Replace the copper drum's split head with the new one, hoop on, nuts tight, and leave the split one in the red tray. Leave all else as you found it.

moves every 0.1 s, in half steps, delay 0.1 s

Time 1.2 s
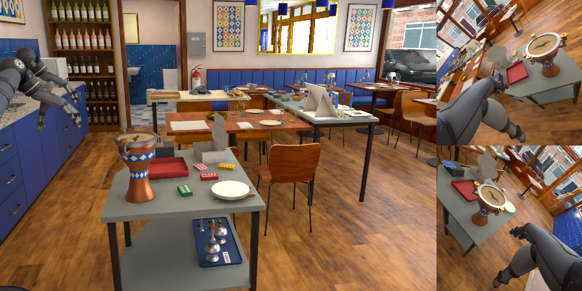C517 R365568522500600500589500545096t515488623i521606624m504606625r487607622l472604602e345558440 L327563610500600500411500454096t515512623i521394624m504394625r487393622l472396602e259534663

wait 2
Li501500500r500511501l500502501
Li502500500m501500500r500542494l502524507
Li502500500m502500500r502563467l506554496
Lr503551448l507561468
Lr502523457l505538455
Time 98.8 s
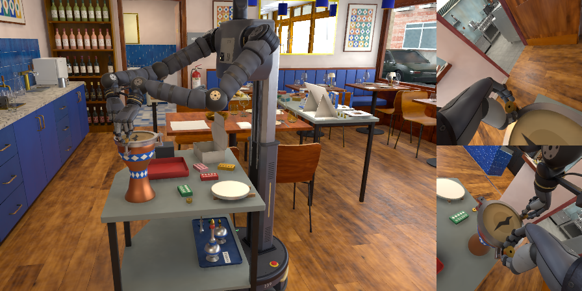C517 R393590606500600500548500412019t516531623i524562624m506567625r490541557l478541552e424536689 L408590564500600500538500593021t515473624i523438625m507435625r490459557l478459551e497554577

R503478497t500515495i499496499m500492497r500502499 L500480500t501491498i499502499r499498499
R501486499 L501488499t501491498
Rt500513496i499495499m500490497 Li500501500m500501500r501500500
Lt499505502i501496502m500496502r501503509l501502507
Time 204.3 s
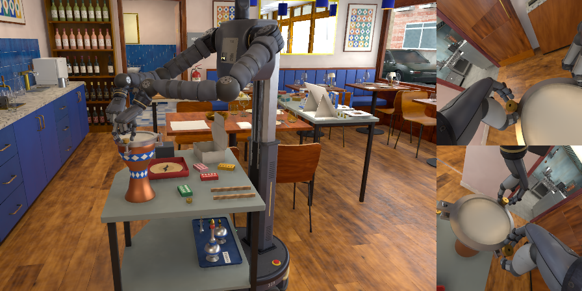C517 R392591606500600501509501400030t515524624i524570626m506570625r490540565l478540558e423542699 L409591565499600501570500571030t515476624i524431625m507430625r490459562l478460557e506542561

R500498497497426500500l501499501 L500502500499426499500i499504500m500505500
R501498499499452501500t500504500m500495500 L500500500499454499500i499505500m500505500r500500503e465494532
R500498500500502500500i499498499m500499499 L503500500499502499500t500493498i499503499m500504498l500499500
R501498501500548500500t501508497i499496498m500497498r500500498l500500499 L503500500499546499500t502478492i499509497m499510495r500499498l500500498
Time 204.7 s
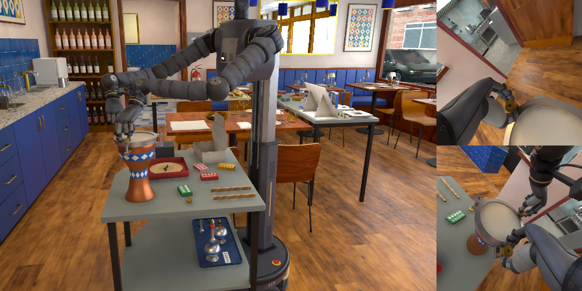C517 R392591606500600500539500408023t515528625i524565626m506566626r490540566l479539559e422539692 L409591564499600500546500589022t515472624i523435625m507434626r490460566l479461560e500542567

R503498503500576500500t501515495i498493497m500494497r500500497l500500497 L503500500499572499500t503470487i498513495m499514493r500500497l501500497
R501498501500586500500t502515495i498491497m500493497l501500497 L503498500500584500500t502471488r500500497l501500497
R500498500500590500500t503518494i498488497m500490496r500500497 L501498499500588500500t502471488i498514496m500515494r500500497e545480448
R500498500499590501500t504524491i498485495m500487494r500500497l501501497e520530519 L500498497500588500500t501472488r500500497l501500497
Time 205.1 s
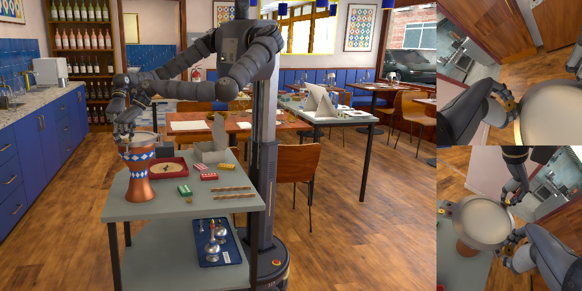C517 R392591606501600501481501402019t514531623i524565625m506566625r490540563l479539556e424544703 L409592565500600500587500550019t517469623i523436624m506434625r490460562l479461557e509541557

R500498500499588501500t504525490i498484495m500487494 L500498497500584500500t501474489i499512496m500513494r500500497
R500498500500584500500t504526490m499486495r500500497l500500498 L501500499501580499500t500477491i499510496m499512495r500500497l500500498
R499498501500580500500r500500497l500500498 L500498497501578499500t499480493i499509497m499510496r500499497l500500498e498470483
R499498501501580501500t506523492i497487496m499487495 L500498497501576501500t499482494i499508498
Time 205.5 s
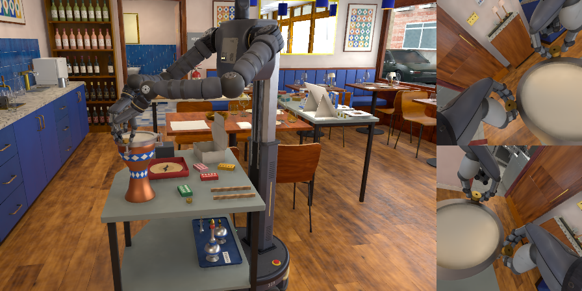C517 R393591606501600500427500431018t511531623i525563625m505565625r491540559l479539553e430551701 L409591564501600500600499492019t517469623i524436624m506434625r491460559l479461554e511535551

R499498501501580501500t508520494i497489497m500489496r500501498l500501498 L499500496501574501500m500509497l500499498
R499498501500578500500t509517495i497491498m501491497 L500498497500574500500t498483494r499499498
R497498503500574500500t505509498i499496499m500495499 L499498499500572500500t498491498i499505499m500505499r500500499l500499500
R500500500500568500500t500501499i500499499m499501500r500499501l500499501 L499500499500566500500t499500500i500501500m500501500r500500501l500501501
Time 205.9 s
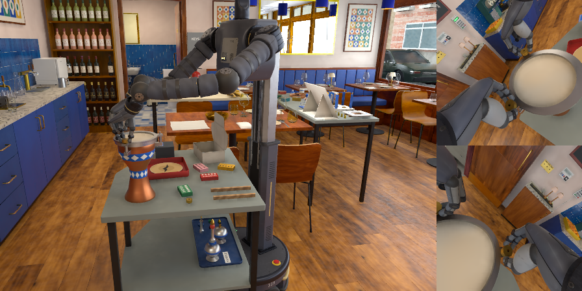C517 R392591606500600499402500481018t510530623i525564626m506563624r491541557l479540552e436555689 L409591564500600500581500442019t518469624i524435625m506434625r490459557l479460552e504533555

R503500497501542501500t500499499i500500499m499504500 L500498500500546500500t499502500i500499500m500498500l500501501
R502500496503500500500t501498500i500501499m500506500e494494497 L500498500500512500500t498503500i500497500m500497500
R500498497501454499500t502497500i500503499m500506500e477492540 L500500500500482500500t498503500i500496500m500497500
R500500500500416500500i500503500m500502500 L501500501500462500500
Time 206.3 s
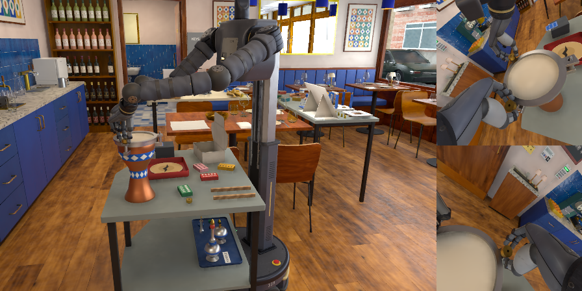C517 R392591606500600500401500485025t510527623i525566625m505568624r491540558l479539553e435554688 L409591564500600500573500432025t517472624i524433625m506431625r490459558l478461553e501532558

R501500501500410500500t505499501i498498501m501497501r499501508l500500507 L501498501500460500500t498500500i500500501m500501500r500501508l500500507
R501500504500430500500t505499501i498497501m501497501 L500500503500470500500t500482495i499510498m500510497r500501506l501500505
Ri499496500m501496500 L500500500t498498501i500503500m501503500r500500506l500500505
R501500499499508499500t502508499i499496499m500498499r500500501 L501500499500504500500t500496499i500503499m500503499
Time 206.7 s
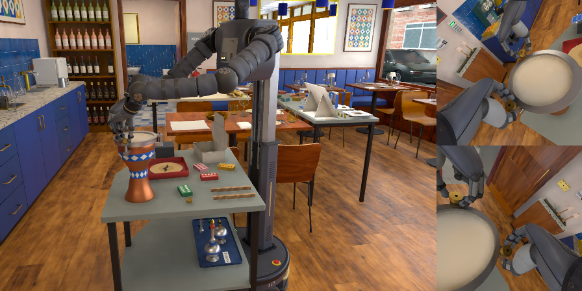C517 R392591606500600501419500441026t514525624i524567626m506566625r490540565l478539559e431553698 L409591564500600500586500449020t516469623i524435625m506433625r490460564l479461558e506533554

R503500497499548499500t503525493i498488496m500490496r500500498l501500498 L501500499500522500500t502478492i498511497m500511496r500500499l500499499
R503500497500584500500t504538484i497481493m499484493r500500497e527512438 L501500499500538500500t504463481i497519493m499519491r500500497l501500497
R501500499500590500500t505532486i498484494m499487494r500500498 L500500500500540500500t501481493i499509497m500509496r500500499l501500499
R500498497501568501500t506516494i499492497m500495497r500500501l500500501 L497500500500532500500t498503501i500499500m500499500r500500502l500500501
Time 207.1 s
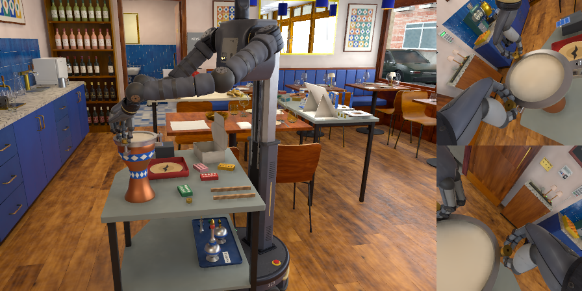C517 R393591606501600500401501486016t508532623i524564625m506563624r490540564l479539557e436555688 L409591564500600500573500431017t519467623i524436625m506434624r491460563l479461557e501532558

R500498500501540501500t507498501i499502500m501504501r500500502 L499498501500518500500t497505501i500497500m501497501r500500502l500500502
R499498501500518500500t509492502i499506500m501506501r500500502l500500502 L500498503500508500500t496506501i500496500m501496501
R499498501500506500500t509492502i499506500m500506501 Ll500500501
Rt505493501i500504501m500504501 L500500500t499502500
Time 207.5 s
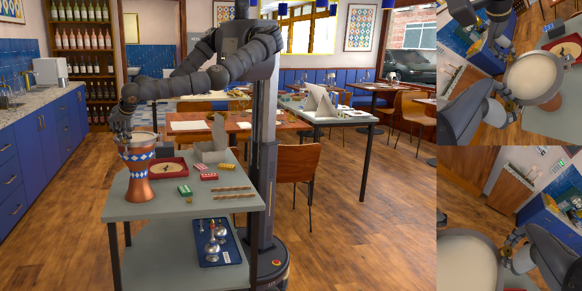C517 R392591606500600500400500504028t515525624i524569625m506569625r490540566l479539559e438555683 L409591564500600500566500425027t516473624i524432625m507430625r491460565l479461559e498531560

Rt501497501i500501501 Lt500501500i500499500
R501500499500484500500t499500500m500499500 L500500497500484500500t500502500r500500501
R500500500500458500500m500499500 L499500499500458500500i500499500e538508468
R500500503500438500500 L500500500500438500500t499502500
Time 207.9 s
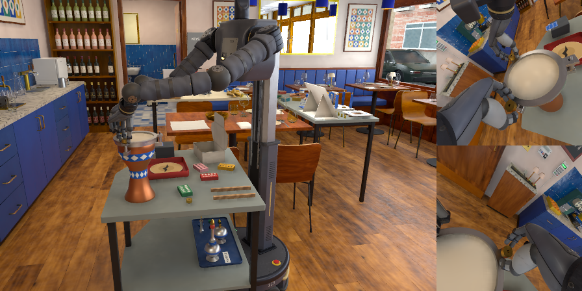C517 R392591605500600500400500490032t516523625i524570626m506570625r490540566l479539560e436555686 L409591564500600500576500435030t516475624i524431625m507430625r491460566l479461559e502532557

R500500503500428500500 L500500503500428500500
R501500501500424500500t500501500i500498500m500499500e470486562 L500500506501424501500t499500500m500501500e542522481
R500500500499426499500t500505500i500494500m500495500 L498498504501426501500t500496500i500503500m500505500e531530496
R499500501499430499500i500494500m500495500 L499500501501430501500
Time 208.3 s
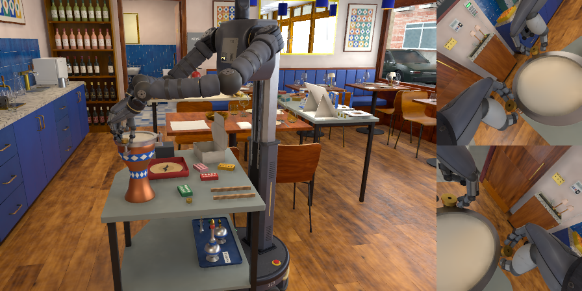C517 R392591606500600501420500440028t515525624i524568626m506568625r490540566l479539560e430552698 L409591564500600500599500483029t515475624i524431625m507431625r491460566l479461559e511536552

R499498501497450500500t500505500m500495500 L499500499501448501500t500496501i500503501m500505500
Rt500503499i499496499m500498499 Lt500496500i500503500m500500499
R501500499500512500500t501513496i499492497m500495497r500500498l500500498 L501500499500512500500t500499499i500499500m500502499
R501500499500542500500t501517494i498489496m500493496r500500497l501500497 L501500499499542499500t502481494i499507498m499510496r499500498l500500499
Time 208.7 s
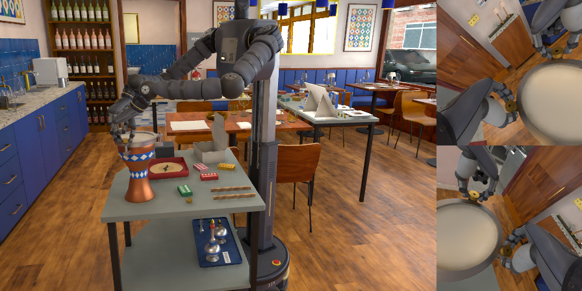C517 R392591606500600500432500427021t515528624i524565626m506564625r490540565l479539559e429551701 L408591564500600500600500502023t515472625i524434625m507433625r491460566l479461559e512537552

R501498499500562500500t501516496i499491497m500494498 L500500497499562499500t503468487i498514495m499518493r499500497l501500497e483478496
R500498500500572500500t503518495i498490497m499493498r500500497l501501497 L499500499500572500500t503465484i497518494m499519492
R500498500500576500500t507522493i498488496m499490496r500500497 L499498499500574500500t500466485m499519492r500500497l501499497
R501498499500574500500t508523492i498487496m499490496l500500498 L499498501500574500500t497469487i498515495m499517493r500500497
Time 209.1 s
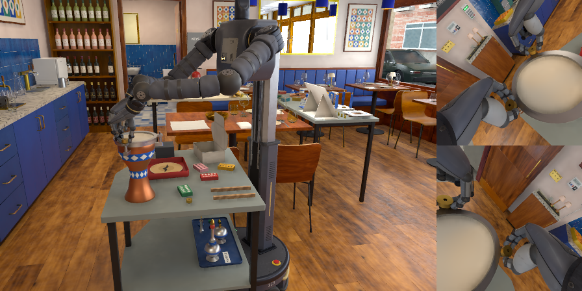C517 R392591606500600500405500469018t510530623i524564625m506562624r490540561l479540555e434555692 L408592564500600500589499454018t521469624i523435625m505437625r490460563l479460556e507534554

R502498496500568500500t509520493i498489496m500493497r500500498l500500498e520496436 L499498501500570500500t496474489i498514495m500514494l500500498
R502498496501550501500t506509498i498495499m500497499r500500499l500500499 L500498503501552501500t497487496i499507498m501505498r500500499l500501500
R500496497501524501500t503499500i499501500m500501500r500500501l500500501 Lt499500500i499500500m501498500r500500502l500501501
R501496499t505497501i499503500m500502500 L501498504500508500500t499501500i500498500m501496500r500500502
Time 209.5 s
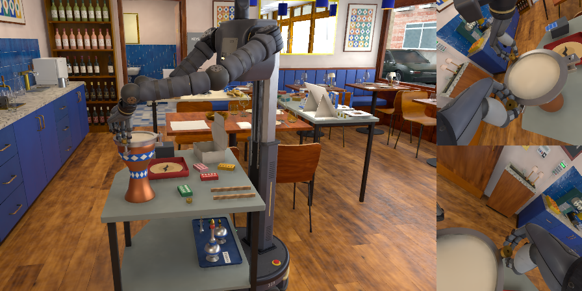C517 R392592606500600500400500504017t505531623i525563625m506562624r490540560l479540554e437555684 L408591563500600501568501426017t523469624i523435625m504438624r490460561l479461555e498531560

Rt504496501i500504500m500504501 Lt498502500i500497500m501495500
Rt503496500i500504500m500504500 Lt499502499i500495500m500496500
Rt501497500i500503500m500504500 Lt499502499i500498500
Rt501497500r500500501
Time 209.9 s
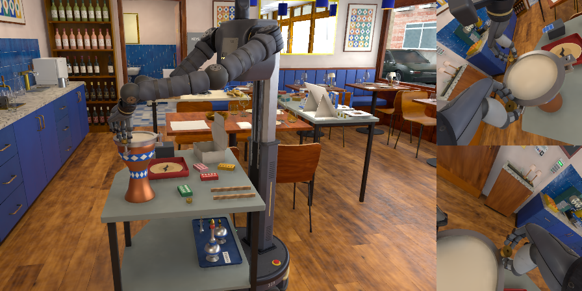C517 R392591606500600500400500504027t510526623i524568625m506567624r490540561l479540555e437554683 L408591564500600501566501425026t522473624i523431625m505432625r490460563l479461556e497530561

Rt503498501i500502500m500503501r500500502l500500502 Lt498503500i501500500m500498500r500500501l500500501
Rt504499501l501499502 Lt496503501i500499500m501498500r500500502l500500502
Rt504499501r500500502l501499503 Lt495502501r500500502
Rr500500502l500500502 Lt496501501r500500502l501500502
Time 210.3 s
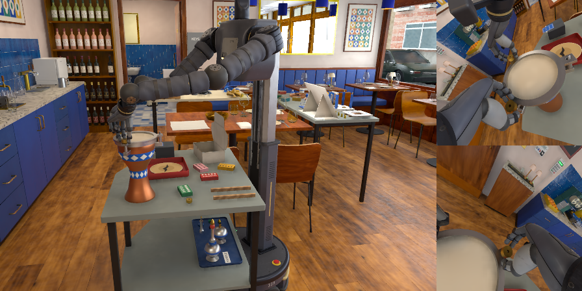C517 R392591606500600500400500504031t513524624i524570625m506569625r490540563l479539557e437554683 L408591564500600500566500425031t518476624i523431625m506430625r490460564l478461558e497530561

Ri499500500m500501500r500500502l500500502
Rr500500502 Lr500500501
L501500499499482499500i501499501l500500501
L501500499499456499500
L501500499500436500500
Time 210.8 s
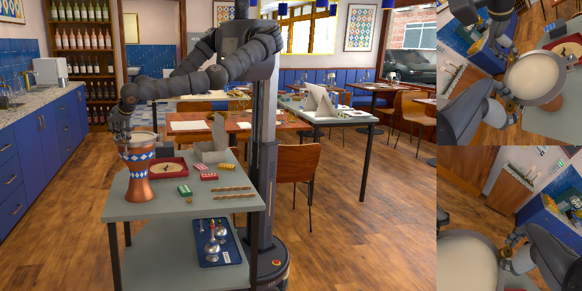C517 R392591606500600500400500504032t514523625i523570625m506570625r490540566l479539559e437554683 L408591564501600500573499432032t516476625i524430625m506430625r490460566l479461559e501532558

L503498500501426501500
R501500499t501504500i500498500m500498500 L503498503501422501500t499497500i500504500m500501501e548522478
Rt501506500i500496500m500495500 L500500503501424501500t499494500i500507500m500504501
Rt500506500i500496500 L497498503500430503500
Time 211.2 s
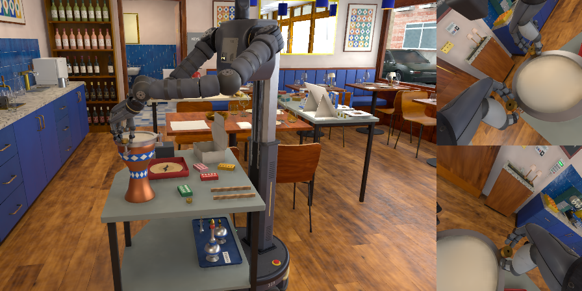C517 R392591605500600500400500504031t515524625i523570625m506570625r490540566l479539559e437554683 L409591564501600500596499472031t516476625i524430626m506430625r490460566l479461560e510535553

Rt500504500i500496500m500495500 L497498500499454501500t500496500m500506500
Rt500503499i501500500m500499500 L500500500500482500500t501495499i499504499m500502499
R500500500t501513496i500496499m500496498r500500498l500500499 L500500500501518499500t502487496i499507498m500505497r500499498l500500498
Rt502524492i499491497m500491496r500500497l500500497 L500502500501548499500t502483494i498508497m500506496r500500497l501500497
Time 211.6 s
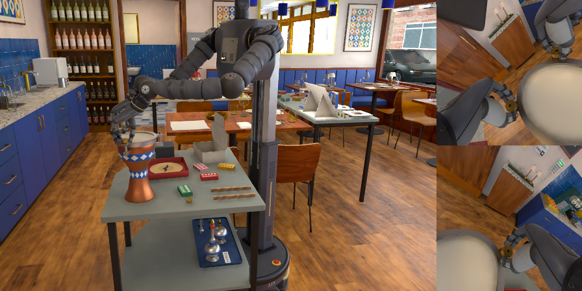C517 R392591606500600500400500504023t515527625i524566625m506565625r490540566l479539559e437554682 L408591564500600500600500504022t515471625i524436626m506434626r490460566l479461560e512537553

Rt503528489i498488496m500488495l501500497 L499500499499566499500t501489497i499506498m500505498r500500497
Rt504529489i498487496m500487495r500500497 L499500499499574499500t499488496i499508497r500500497l501499497
Ri498486496m499486494r500500497l501501497 L499500499500576500500t497483494i499511496m500507497r500500497
L499500499500574500500t497480493i498512497m500509497r500500497l500500498
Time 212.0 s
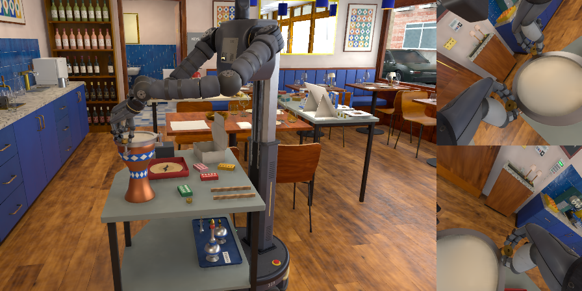C517 R393591606500600500400500504019t515530624i524565625m506564625r490540562l479539556e437554683 L408591564501600500590499457018t519469624i524437625m506434625r490460562l479460556e506534555

Rt503522492i498490497m500490496r500500498 L497500497500568500500t496484494i498508497m500508497l500500498
Rt501509498i499497499m501497499r500500501l500499501 L499498499501544501500t497494498i499503499m500503499r500500501l501500500
Rt500499500i500501500m501501500 Lt500502500i501497500m500499500l500500501
Rt499499500i500502500m500503500 L501498499t500504501i501495501m500499500
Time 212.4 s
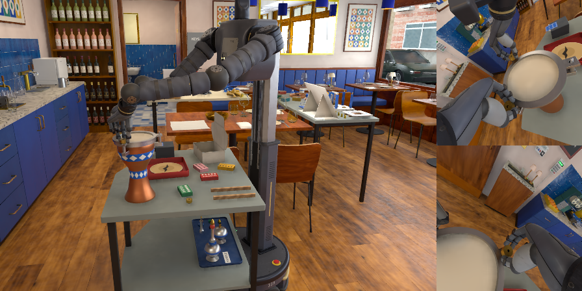C517 R393591605500600500400500504020t515529624i524565625m506564625r491540561l479540554e437554683 L408591564500600501568501426015t519467623i523440624m505433625r490460560l479460554e497531561

Rt499498500i500504500m500504500l500500501 Lt500505501i501494501m500498500l500500501
Rt500498499i500504500m500504500 Lt499504500m500497499
Ri500502500 L499500501499502499500t499503500i500497500m500498500
L499500501t498503500i500497500r500500502l500500501
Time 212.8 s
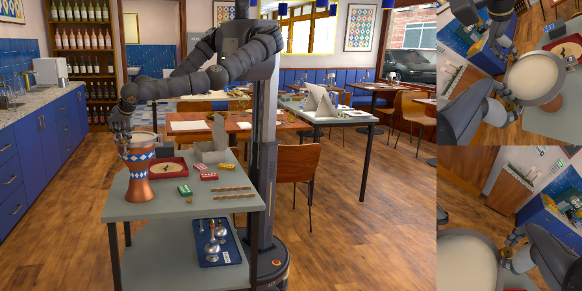C517 R393591605499600500400499504029t515525624i524569625m506568625r491540562l479539556e437554683 L408591564500600500567500426026t520472624i525433625m505430624r490460561l479460556e497531561

L499500501500500500500t497503500l500500502
Lt497503500i499498500m501500500r500500502l500501502
L503500500t497502500r500500502l500500502
Rt500501500 Lr500500502l500500502
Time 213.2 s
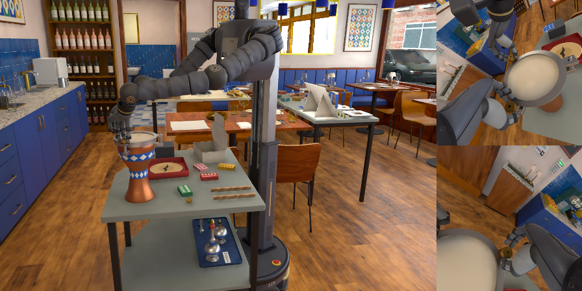C517 R392591606500600500400500504030t515524624i524569625m506569625r491540562l479539556e437554683 L408591564500600500567500425031t517476624i524430625m506430625r490460564l478461558e497531561

hold
L500498500r500500501
L500486500
L500470500t500503500i500497500m500497500
